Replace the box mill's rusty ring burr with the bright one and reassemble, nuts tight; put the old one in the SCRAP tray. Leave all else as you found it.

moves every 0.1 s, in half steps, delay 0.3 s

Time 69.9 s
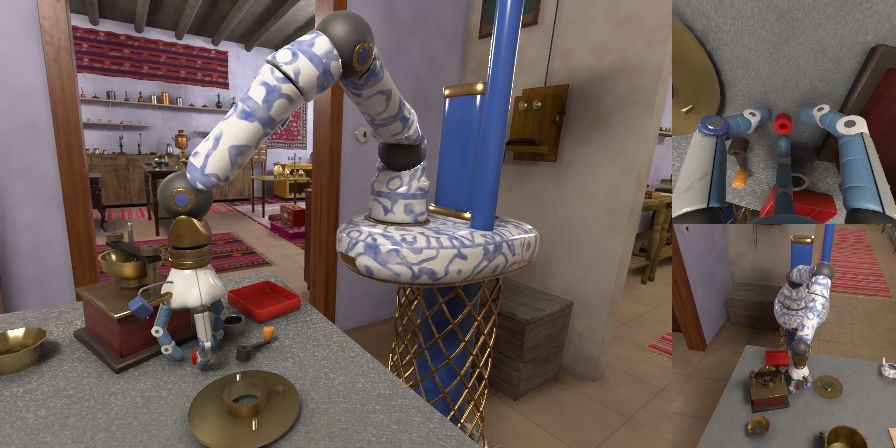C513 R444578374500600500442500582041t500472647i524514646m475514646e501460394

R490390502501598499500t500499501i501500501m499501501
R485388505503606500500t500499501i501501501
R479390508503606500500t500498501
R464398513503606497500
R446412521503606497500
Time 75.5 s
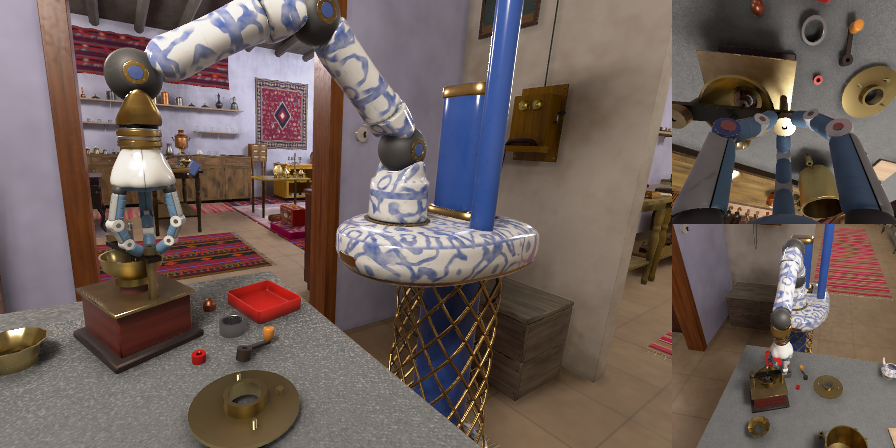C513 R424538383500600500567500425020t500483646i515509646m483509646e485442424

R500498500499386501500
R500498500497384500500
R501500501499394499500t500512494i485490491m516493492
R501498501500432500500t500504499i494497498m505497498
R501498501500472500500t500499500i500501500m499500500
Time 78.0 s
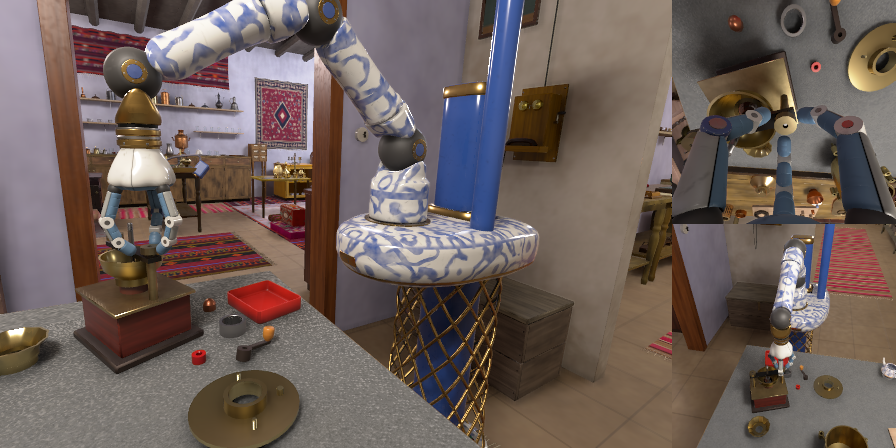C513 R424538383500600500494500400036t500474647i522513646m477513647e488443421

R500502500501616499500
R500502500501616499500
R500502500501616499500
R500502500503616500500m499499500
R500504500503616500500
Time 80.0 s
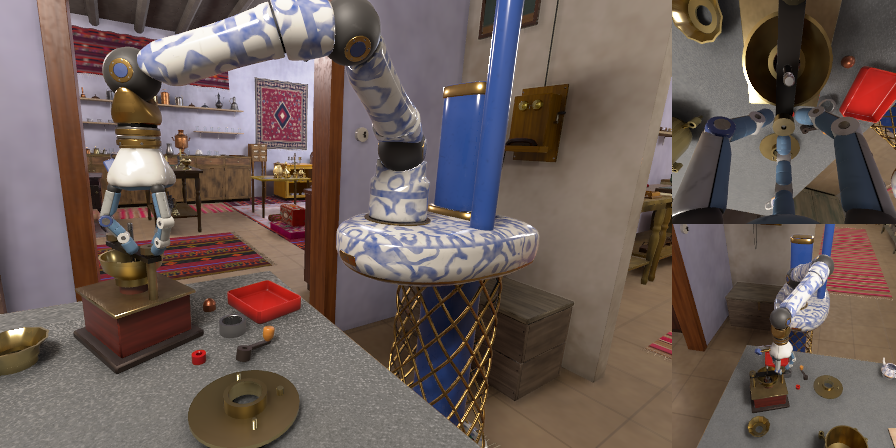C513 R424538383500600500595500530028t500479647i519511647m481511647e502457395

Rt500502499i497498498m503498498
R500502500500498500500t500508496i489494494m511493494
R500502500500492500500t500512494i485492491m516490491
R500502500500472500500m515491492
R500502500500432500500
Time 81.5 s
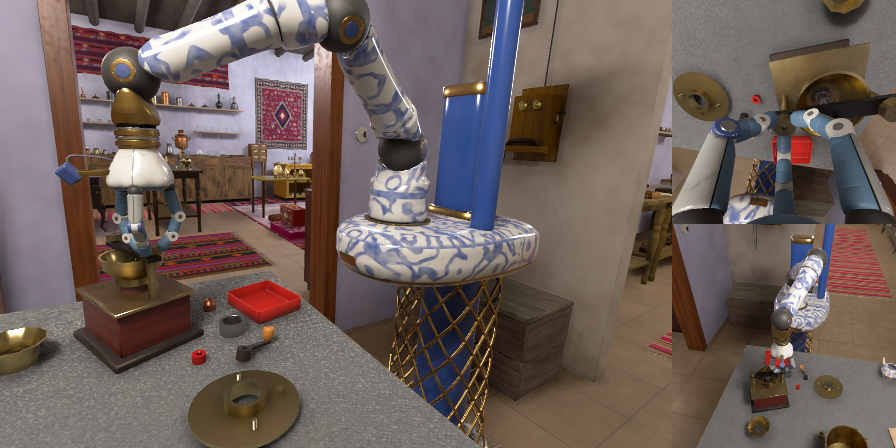C513 R424538382500600500457500590019t500484646i515508646m483510646e498449404

R501500501497384500500
R503500503497384500500
R500500503497384500500e491490522
R500500503499384501500
R500500503499384501500
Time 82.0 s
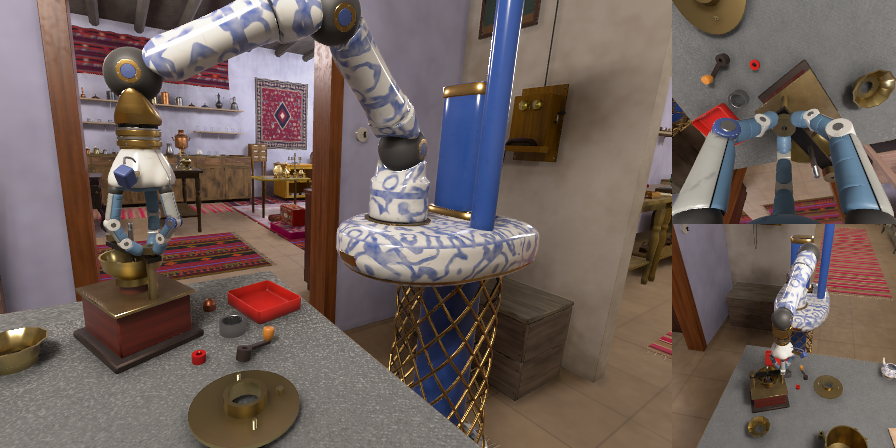C513 R425538382500600500400500504019t500484646i515509646m483510646e494445411

R500500503497384500500
R500500503499384499500
R500500503500384500500
R499500501497386500500
R499498501497384500500
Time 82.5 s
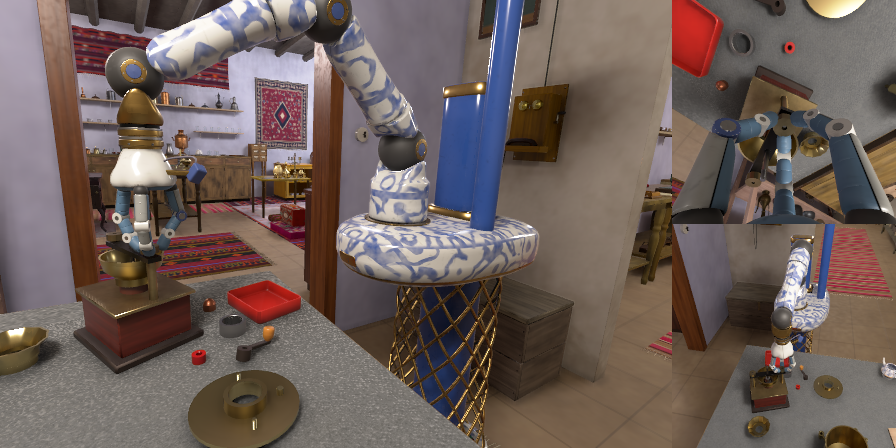C513 R425538383500600500451500413019t500484646i515509646m483510646e490443417

R499498501497384500500
R499500501497384500500
R499500501499384501500e488500519
R497498500499384501500
R499498499497384500500
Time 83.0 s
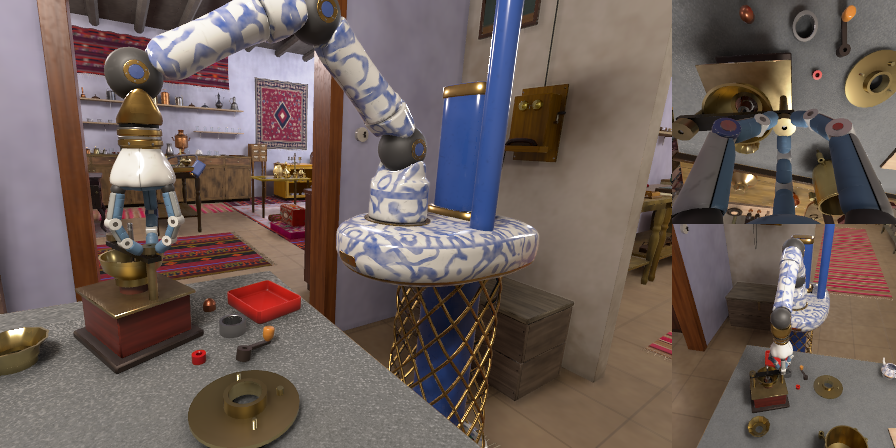C513 R425538383500600500554500416019t500484646i515509646m483510646e485442425

R499498499497384500500
R499498499499384501500
R500498500499384501500
R500498500497402500500t500509496i488494494m513493494
R500498500497446500500t500502499i498499499m502499499
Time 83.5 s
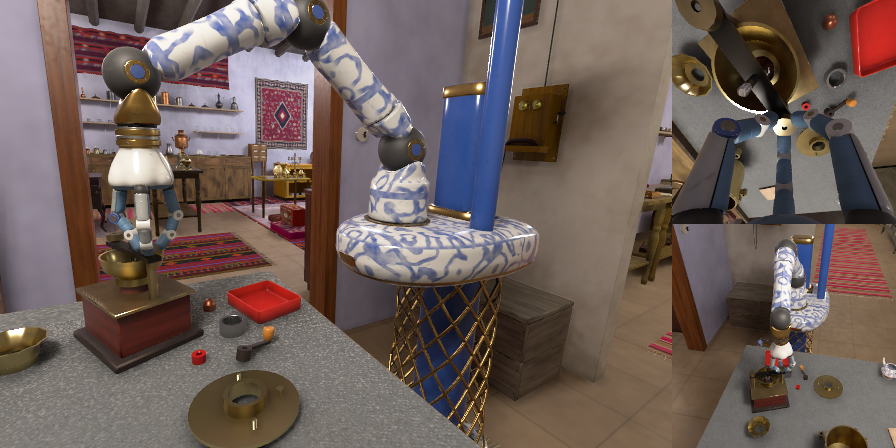C513 R424538383500600500600500510019t500484646i515509646m483510646e481443430

R501498501500480500500t500499500i501500500m500501500
R501500501500496500500t500499500i502500500m500501500
Rt500498500i502501500m499501500
Rt500498499i502501499m499501499
Rt500493500i505503500m496503499
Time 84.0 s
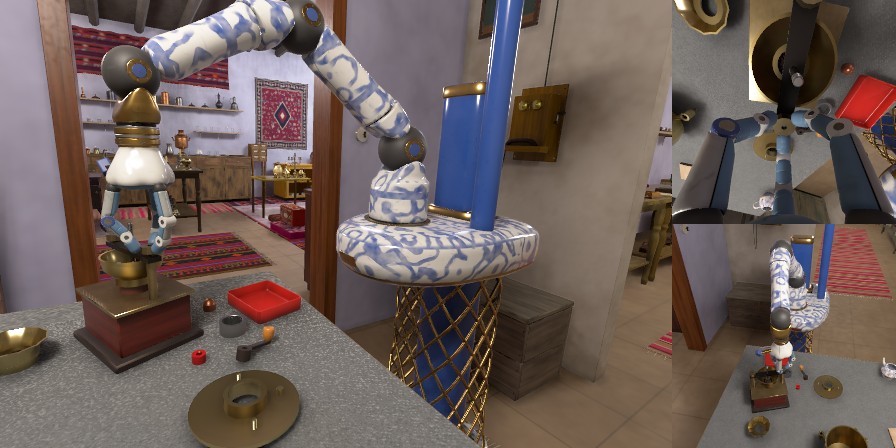C513 R424538383500600500584500554024t500482646i516510647m481511647e479444433

Ri505503500
Rm498501501
R501502499500530500500
R501502499501578499500
R503502500503608500500
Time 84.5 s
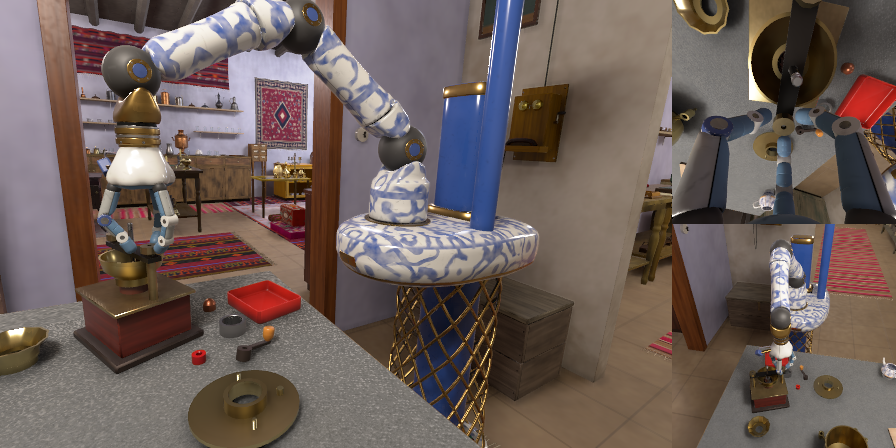C513 R424538383500600500584500554035t500475646i521513646m477514646e479444433

R500502500503618500500
R500502500501616499500
R500502500501616499500
R500502500503616500500
R500502500503618500500
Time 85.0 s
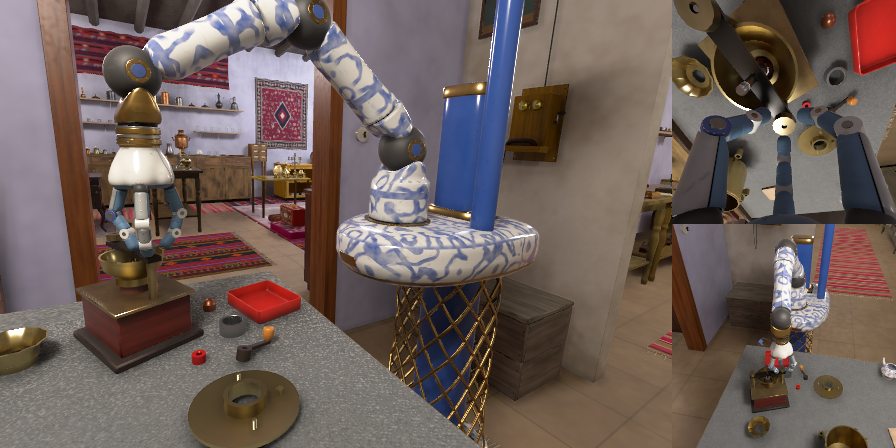C513 R424538383500600500594500465036t500474646i522513646m477513647e483443428

R500502500501616499500
R500502500501618499500
R500502500503616500500
R500502500503616500500
R501502501501616499500e519502471
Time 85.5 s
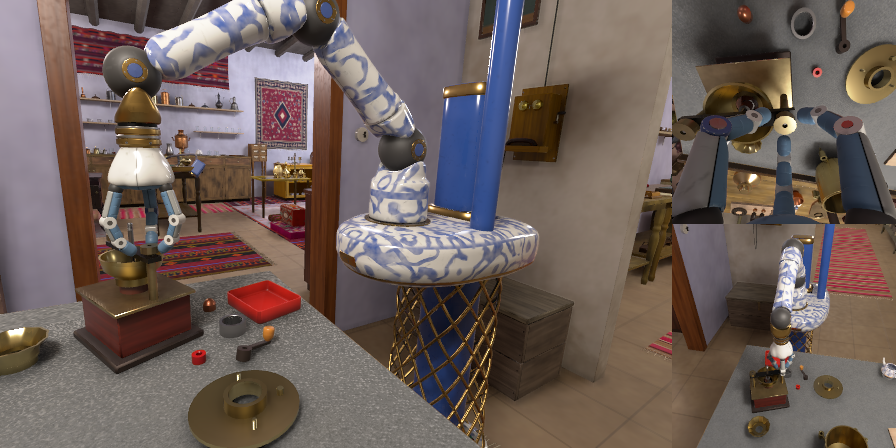C513 R424538383500600500511500401036t500474646i522513646m477513647e487443422

R501502501501616499500
R501502499503616500500
R500504500503616500500
R500504500501618499500
R500502500501616499500
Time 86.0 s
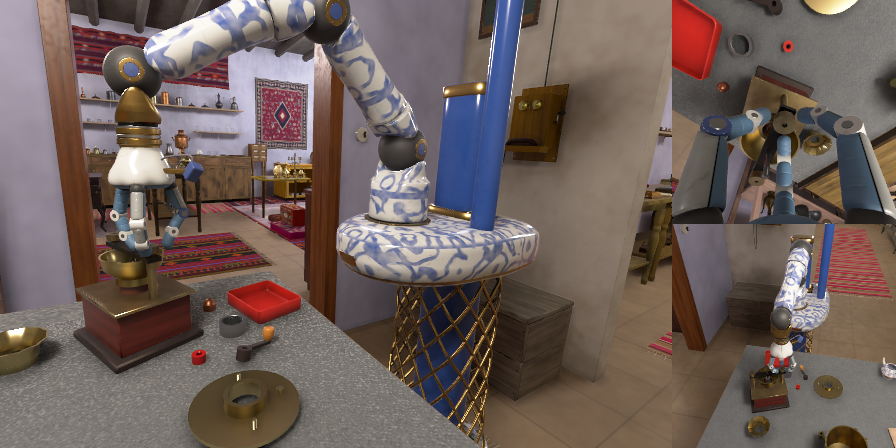C513 R424538383500600500416500445036t500474646i522513646m477513647e491444415

R500502500503616500500
R500502500503616500500
R500502500503616500500
R500502500500616500500e517512472
R500502500501618501500
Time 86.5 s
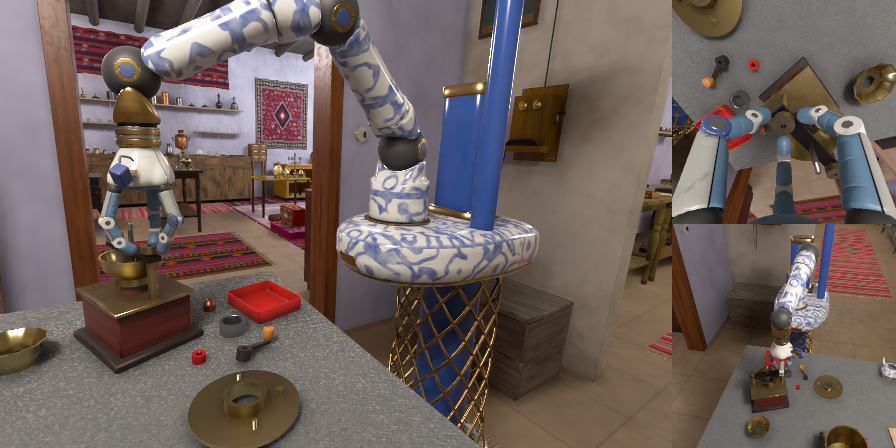C513 R424538383500600500413500550036t500474646i522513646m477513647e495446409

R501502501503616500500
R500504500501616499500
R500502500501616499500
R499502501503616500500
R500502500503616500500m501499499
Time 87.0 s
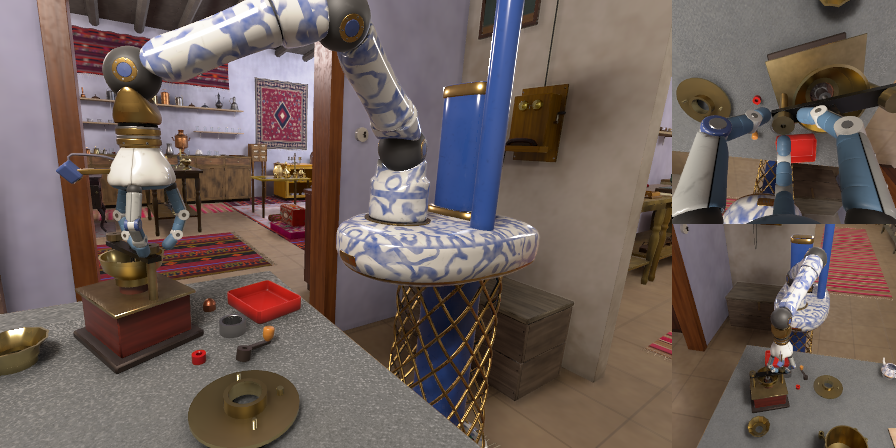C513 R424538383500600500506500600036t500474646i522513646m477513647e499450402

R500504500501616499500t500505500i497498500m505497499e514522475
R500502500501616499500m505497500
R500502500503586500500t500505500i497498500
R500502500501540501500t500505500i496498500m504498500
R500502500t500505500i496498500m501500500
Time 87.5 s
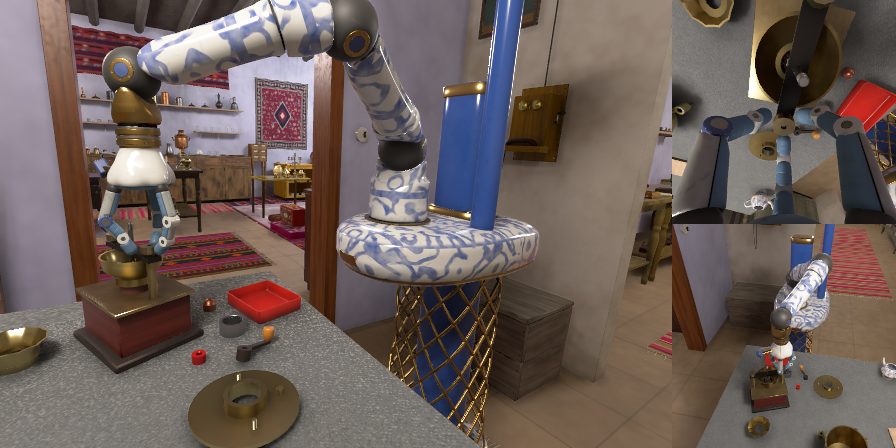C513 R424538383500600500591500541029t500478647i520512646m481511646e502456396

Rt500505500i496498500
Rt500503499i497498499m505496498
R501502501500496500500t500508496i490494495m513491494
R501502501500490500500t500511494i486491492m517489491
R500502500500460500500m515491491
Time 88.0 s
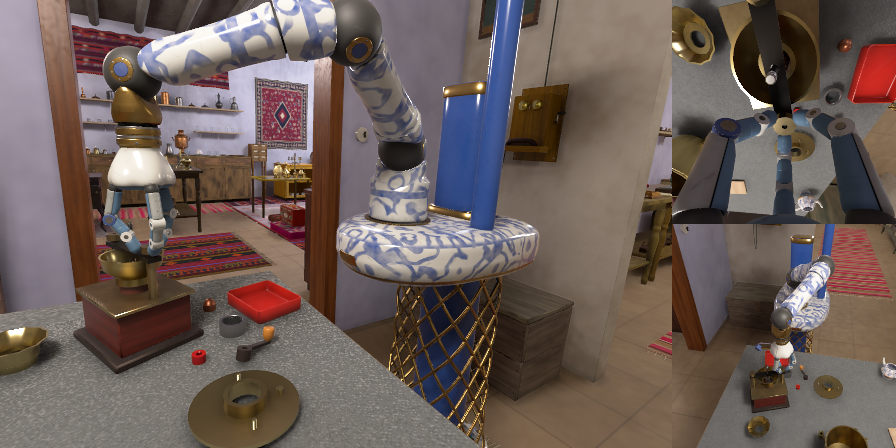C513 R424537383500600500597500524023t500483647i517511647m482511647e502456395

R500502500499418499500i488492493m515491492
R500502500497392500500
R501502499499384501500t500513494i487491492m516491491
R501500499499384501500t500514493i485490491m518490490e494482519
R503500500497384500500t500516492i483489490m520488488
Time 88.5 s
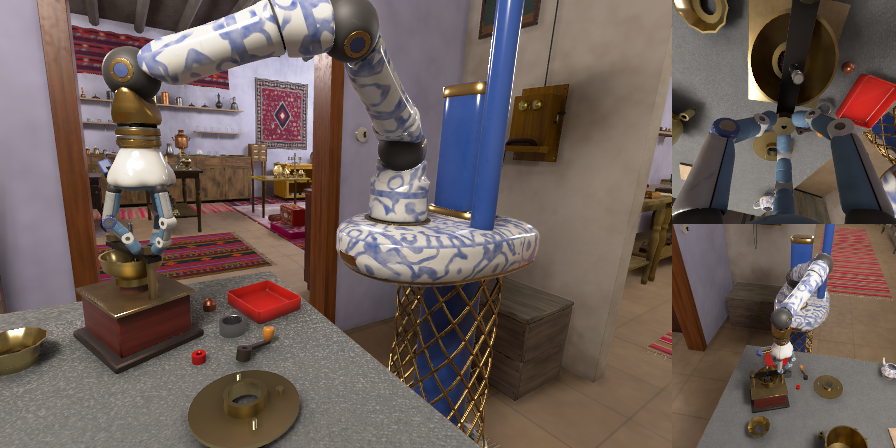C513 R424538383500600500571500571021t500483646i515510646m484510646e501453398

R503500500497384500500
R503500500499384501500
R503500500499384501500i483488490
R504500501497384500500
R504500501499384499500
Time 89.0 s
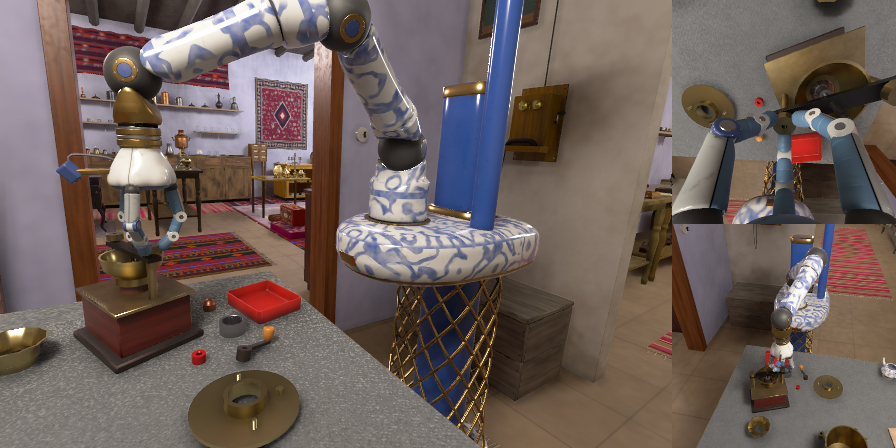C513 R425538383500600500469500595020t500483646i516510646m484510646e498448404

R504500501499384499500
R504500501497384500500
R503500503497384500500e491490522
R503500503497386500500
R503500503499384499500
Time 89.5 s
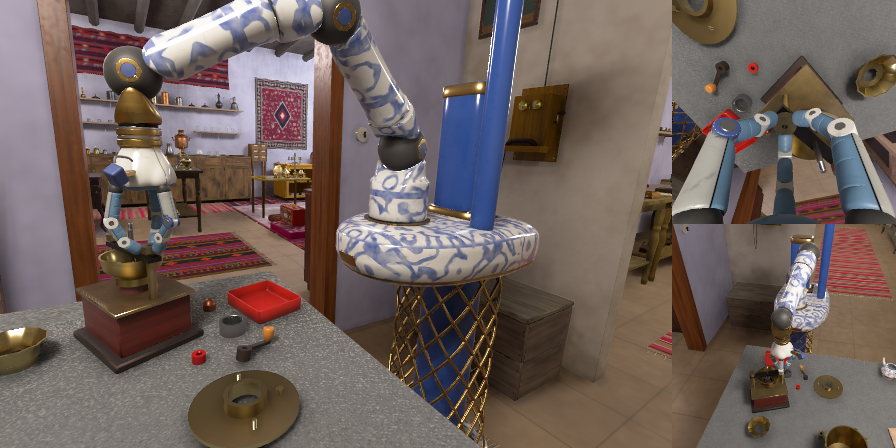C513 R425538383500600500401500516020t500483646i516510646m485510646e494444411

R503500503500384500500
R503500503499384501500
R502500504497384500500t500515492i482487488m518486488
R502500504499384499500
R502500504499384499500
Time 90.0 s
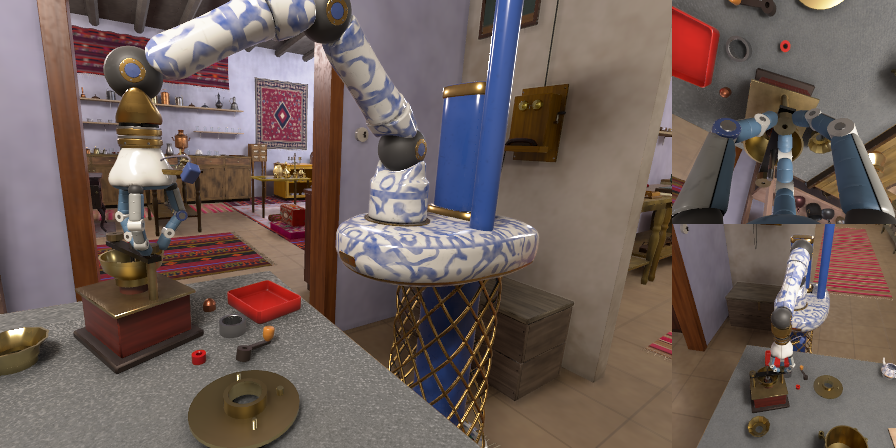C513 R425538383499600500440500420020t500483646i516510646m485510646e490442418

R502500504499384499500
R499500504499384501500i484487489
R500500503499384501500
R500500503499384499500e488500519
R499500501499384499500
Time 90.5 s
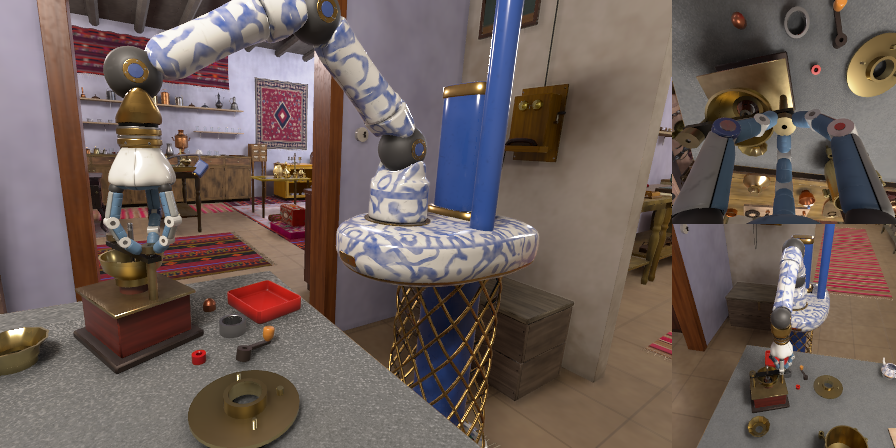C513 R424538383500600500544500410020t500483646i515510646m484509646e486442424

R499500501497386500500
R499498501497384500500
R499498501499384501500
R500500500499384501500t500515492i485488490m519489489
R500498500497414500500t500507497i493494496m509494496
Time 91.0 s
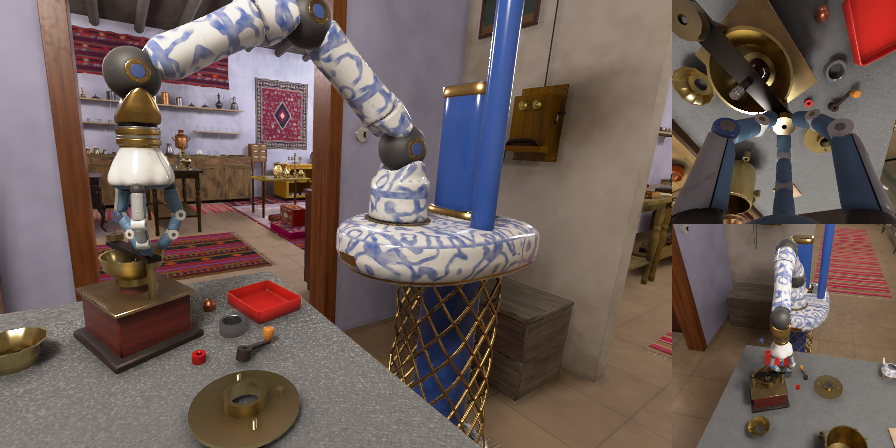C513 R424538383500600500600500497020t500483646i515510646m484509646e481443430

R500498500499458499500t500499500i500500501m500500501
R500498500500488500500i501500500m499500500
R500500500t500499499i501500499m499501499
Rt500498500i502500499m499501499
Rt500497500i503501499m498501499
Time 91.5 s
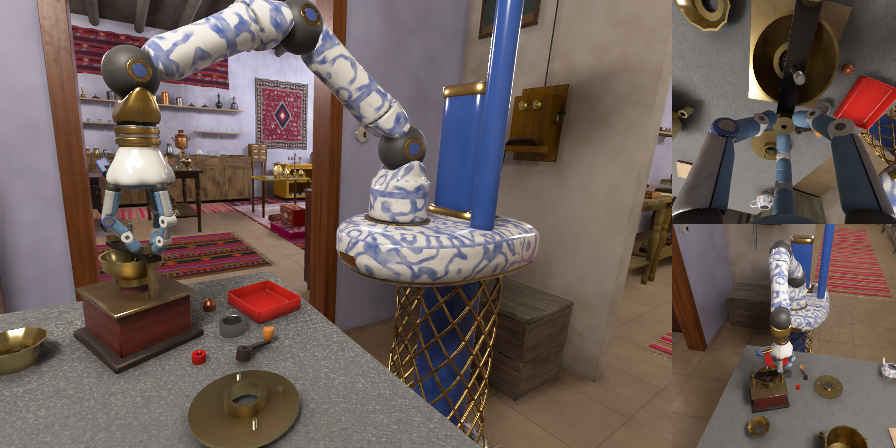C513 R424538383500600500582500557024t500481647i517511647m482510648e478444434

Rt500494500i505503500m496502499
Rt500495500i504502501m497502500
R501502501500512500500
R501502501500554500500i501500501
R501502501503596500500
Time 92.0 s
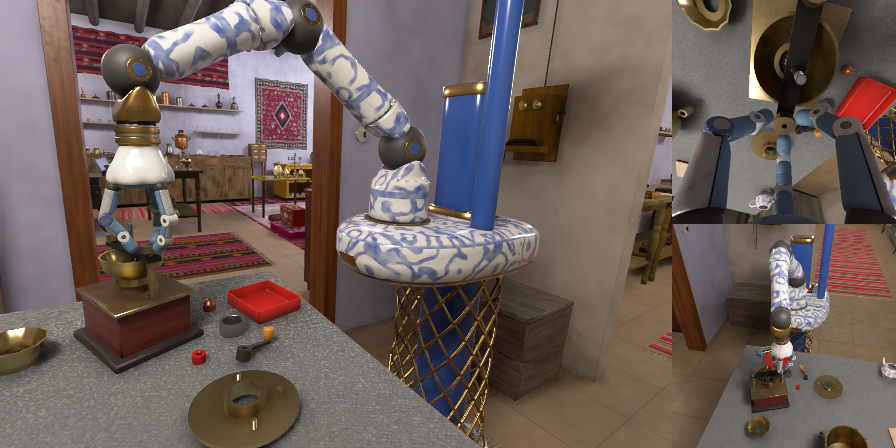C513 R424537383500600500582500557034t500476646i521513646m478512646e478444434

R500504500503614500500
R499504499501616499500
R500502500501618499500
R500502500503618500500
R500502500503616500500
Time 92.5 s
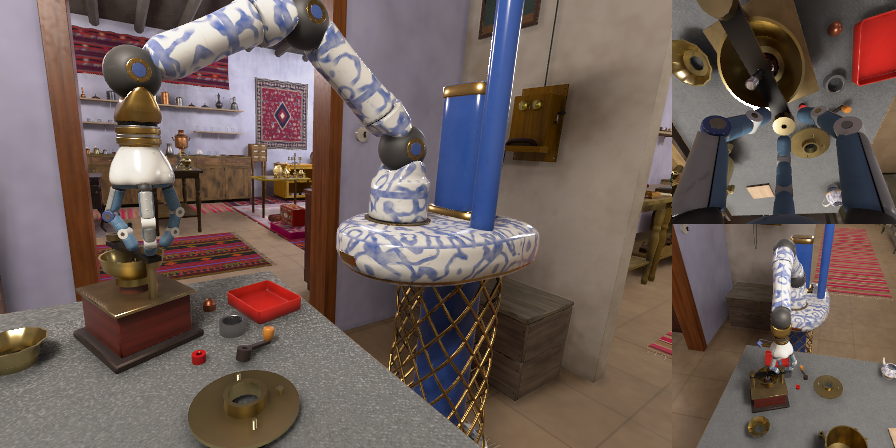C513 R424538383500600500598500478035t500475646i522513647m478513647e482443429

R500502500501616499500
R501502501501616499500
R500502500503616500500
R500502500503618500500
R500502500501616499500
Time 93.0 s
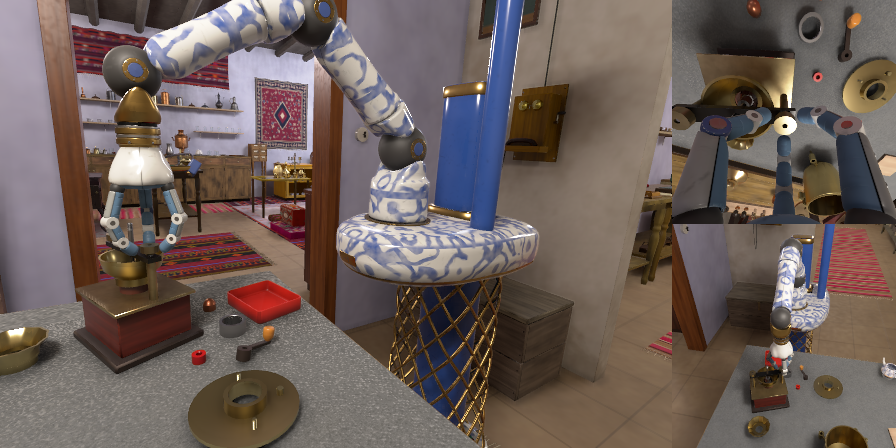C513 R424538383500600499524499403035t500475646i522513647m478513647e486442424

R500502500501616499500
R500502500501616499500
R500502500503618500500
R500502500503618500500e519508471
R500502500501616499500
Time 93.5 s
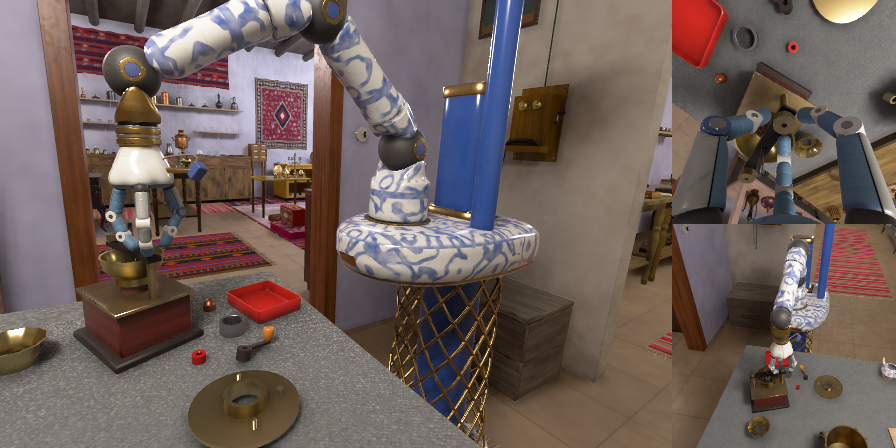C513 R424537383500600499424500435035t500475646i522513647m478513647e490443418

R501502501501616499500
R500502503503616500500
R500504500503618500500
R501504499501618499500
R500502500501618499500
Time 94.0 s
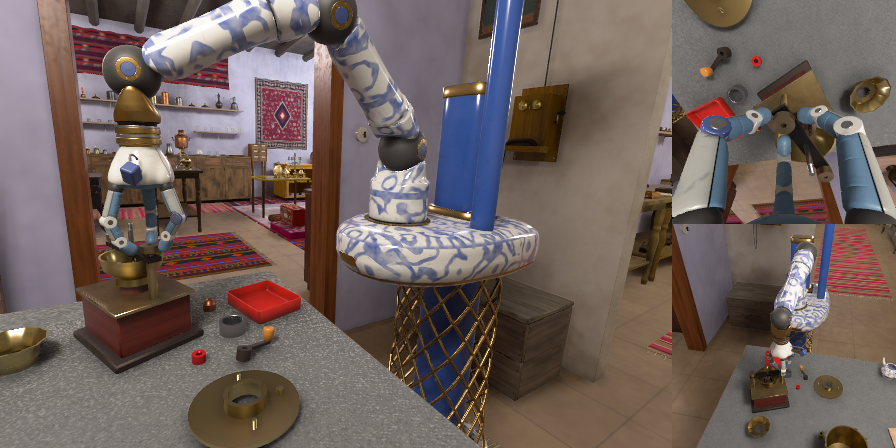C513 R424537383500600500408500538035t500475646i522513647m478513647e494445411

R500502500503616500500e519514471
R500502500503616500500
R500502500503616500500
R499502501503618500500t500503500i497498500m503498500
R500502500503616500500t500504500i496497500m504498500
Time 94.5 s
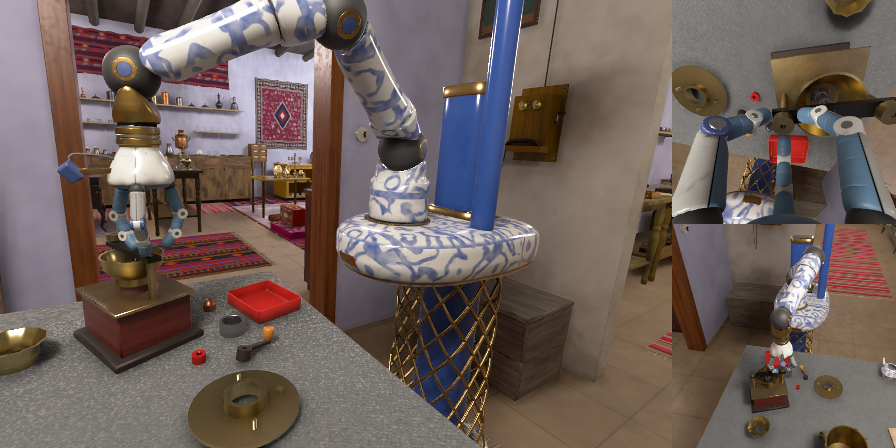C513 R425537383500600500492500600035t500475646i522513647m478513647e498449404

R500502500500606500500t500504500i496497500m504497500
R501504501500562500500t500504500i495497500m504497500
R501502501500520500500t500504500i495497500m504498500
Rt500504500i495497500m505498500
Rt500503499i495497498m505497498
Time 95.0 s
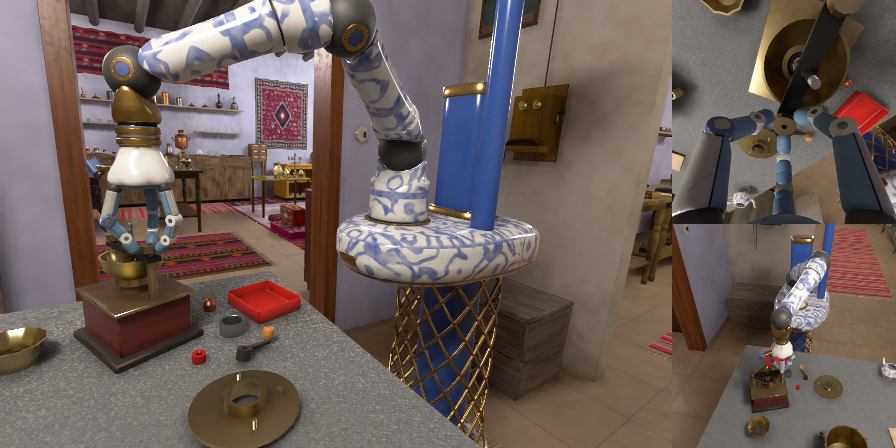C513 R425537383500600500576500565025t500479646i518510647m482510647e501453399

Rt500508496i487493493m512493493
R500502500500494500500t500514492i480489487m519489488e501504496
R499502499500478500500t500513494i482490489m517490490
R500502500500440500500t500510495i486493492m514492492
R500500500499404501500i485492492m515492492
R500500500499386501500t500512494i484491490m517491490
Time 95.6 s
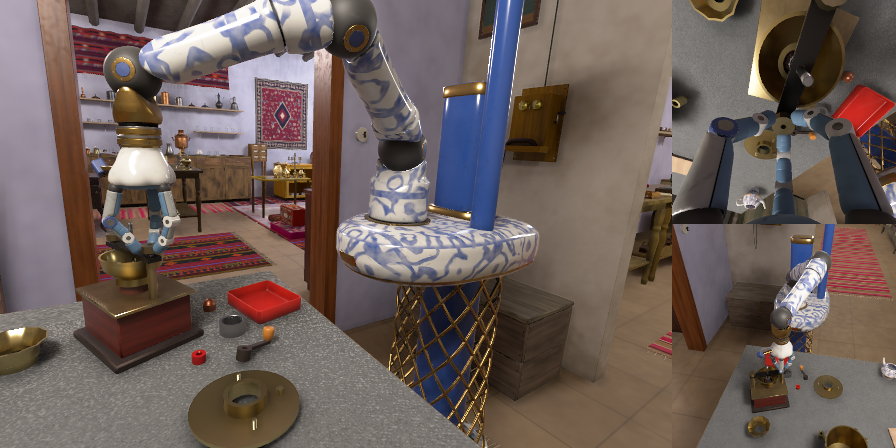C513 R425538383500600500574500567020t500482646i515508646m484509646e501453398

R500500500499384501500t500513494i482490489m520490489
R503500500497384500500t500514493i481489488m521490488
R501500501497386500500
R501500501497386500500m520490488
R501500501499384501500
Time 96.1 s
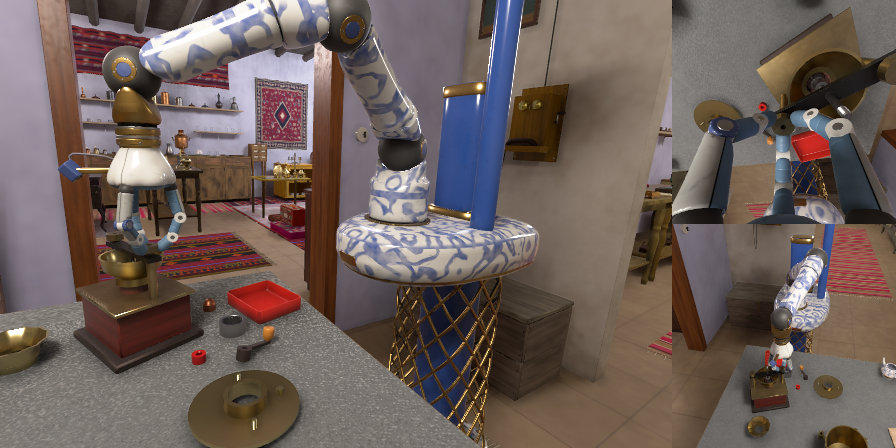C513 R424538383500600500490500600020t500482646i515508646m483508646e497448405

R501500501499384501500
R501500501499384499500e490492520
R500500503499386499500
R500500503497384500500
R500500503497384500500
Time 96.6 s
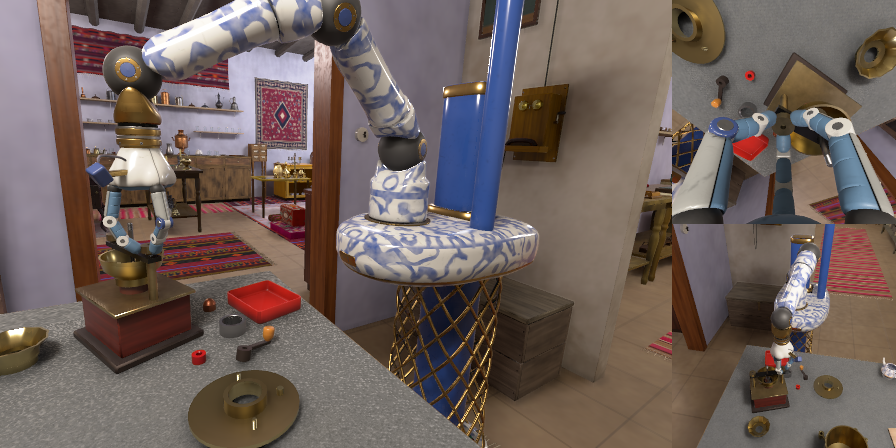C513 R424538383500600500407500538020t500482646i515508646m484509646e494445411

R500500503497386500500
R500500503499386501500
R499500504499384501500
R499500504497386500500
R497498503497386500500
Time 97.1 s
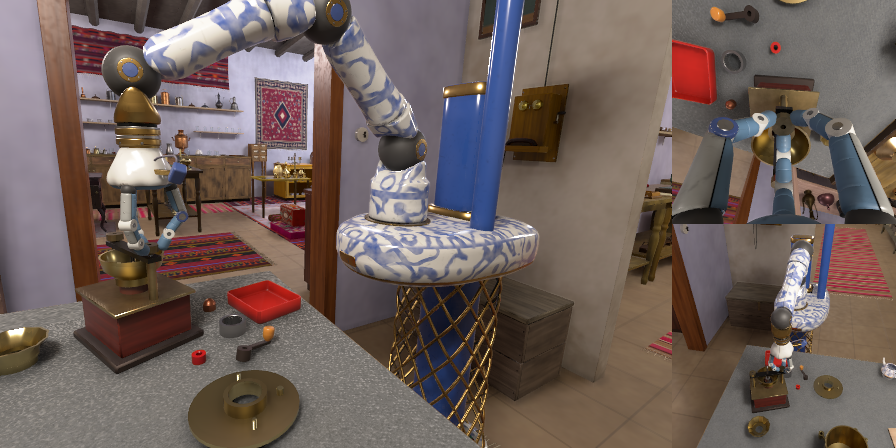C513 R425538383500600500424500435020t500482646i515508646m484509646e490443418

R497498503497386500500
R497498503499386501500i480491488m519489489
R497498503499384501500e489500517
R499498501499386501500
R497498500497384500500
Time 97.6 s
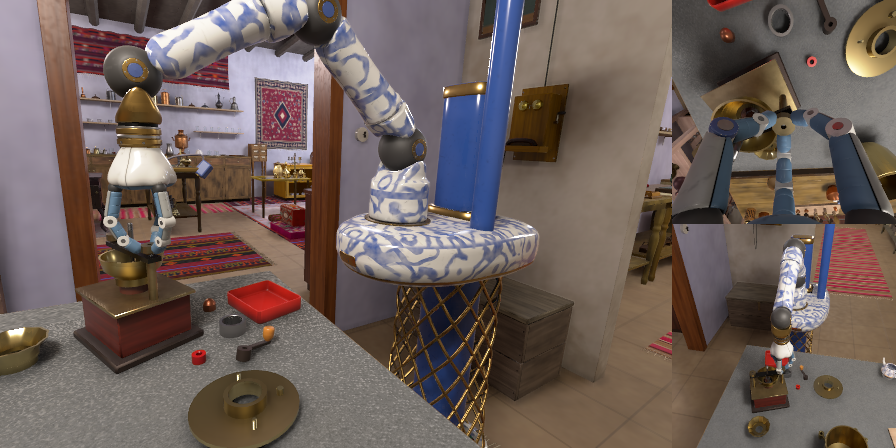C513 R425538383500600500521500402020t500482645i516508646m484509646e485442425

R497498500497384500500
R497498500499384501500
R499498501499386501500
R499496501497386500500
R500494500497396500500
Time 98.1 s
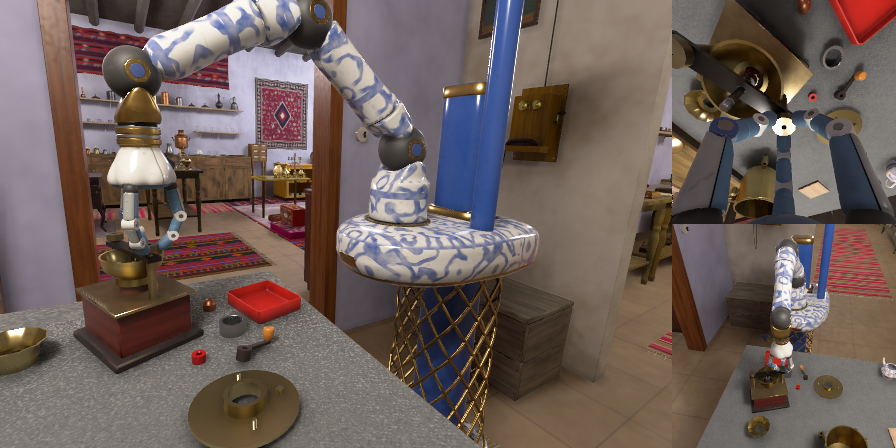C513 R424538383500600500596500473020t500483645i515509646m484509646e481443430

R500498500499438501500
R500502500500478500500
Rt500511495i484492491m518491490
R500502500t500508496i487493493m515493492
R500498500m515492492
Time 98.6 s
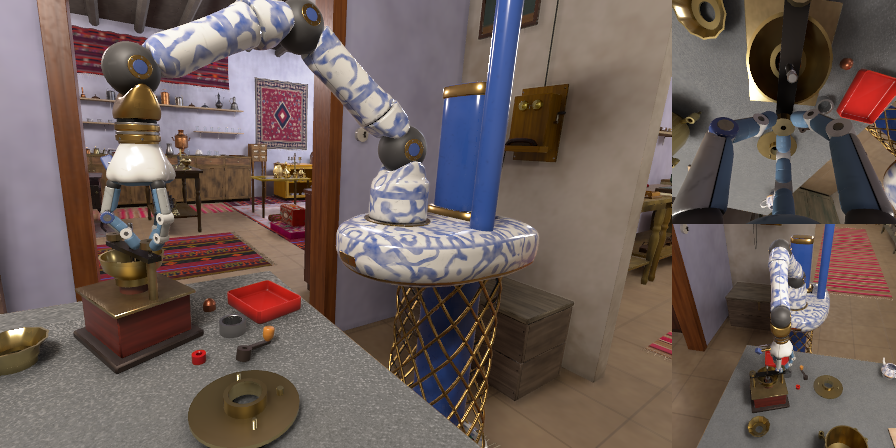C513 R424537383500600500585500552020t500482645i515509646m483509646e479444434

R500488500
R500472503500506500500t500509496i487494494
R500452508500520500500
R498440520500542500500
R495454544501570499500
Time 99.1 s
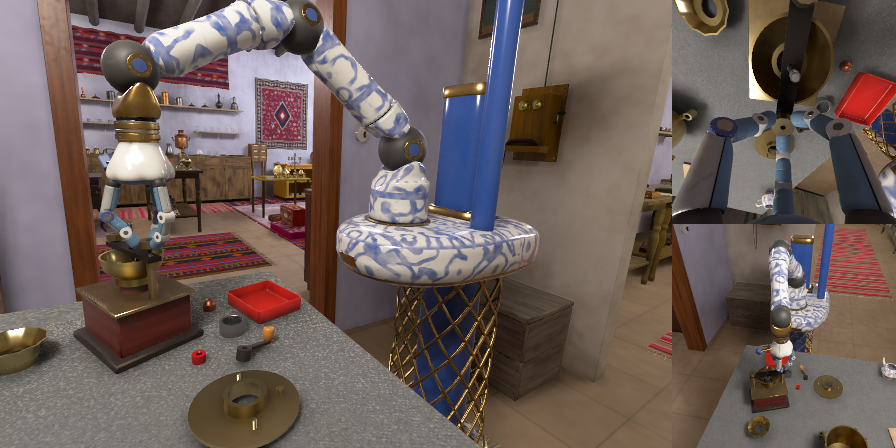C513 R424535383500600500585500552020t500482646i515509646m483508646e479443435

R496478564501594499500t500511495i485492492m518492490
R495506574501604499500t500513494i483491490m520491489
R496524572501604499500t500514494i481490489m521490488
R495538571503606497500m521489488e511488502
R495544568504606498500
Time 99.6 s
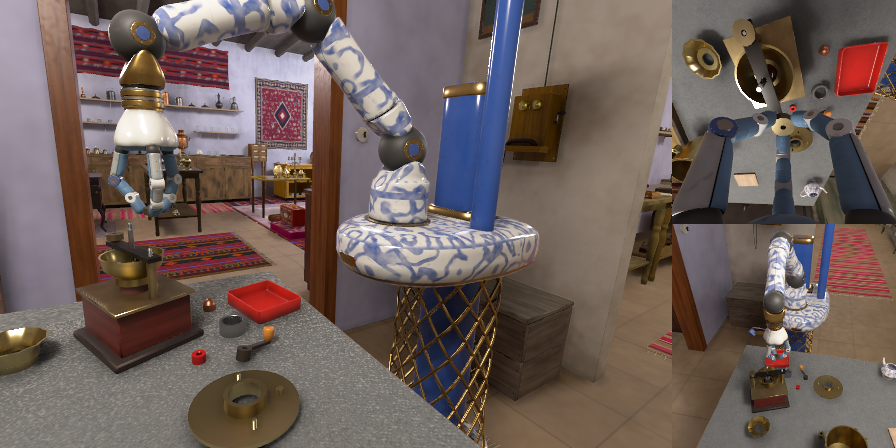C513 R423524394500600499600500494020t500482645i515509646m484509646e486435440

R494548563503606500500
R494554563503608500500
R495558555503606500500
R495564550501606499500
R498566544501606499500
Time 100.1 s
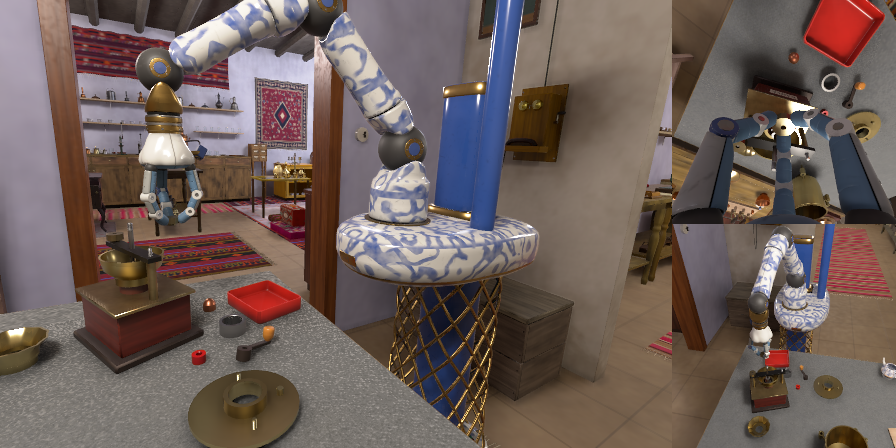C513 R422535413500600499549500413020t500482646i515509646m484509646e487434440

R499572540503606500500
R497574533503606500500
R498576526501606499500
R498578520501606499500
R499580516503600500500e477544463
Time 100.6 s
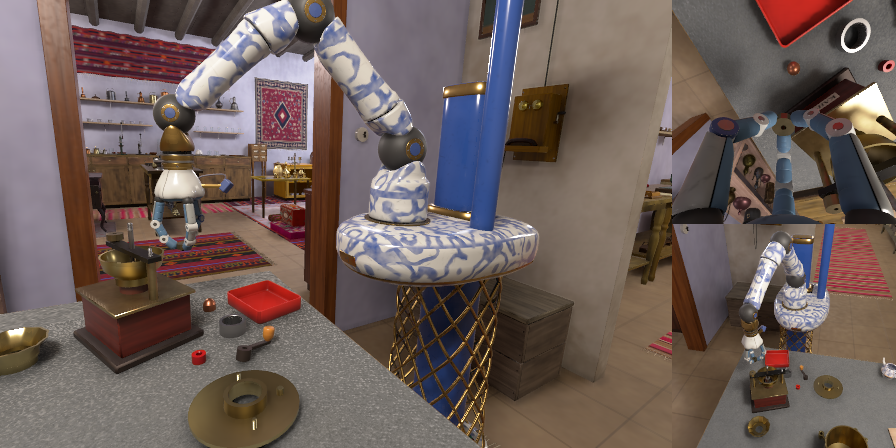C513 R421553425500600500453500412020t500482646i515509646m484509646e481440436

R502578510501582501500e477546466
R500572506501558501500
R500558503500530500500
R500538500500510500500t500509496i486493493m515492492
R501518501t500503499i496498498m505497498
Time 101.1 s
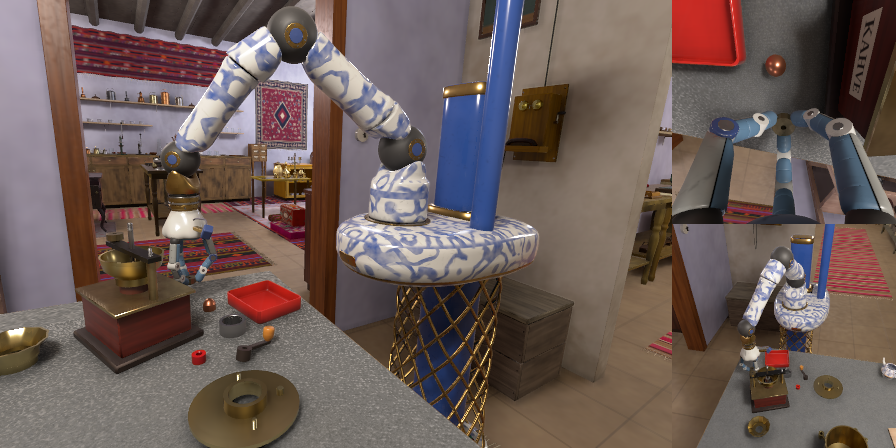C513 R421574429500600500402500480020t500482646i515509646m484509646e474453427

Rt500499500i501500500m499500500
R500504500t500499500i501501500m499501500
Rt500498500i501501500m499501500
Rt500498500i501501500m498501500
Rt500493500i506504500m495503500
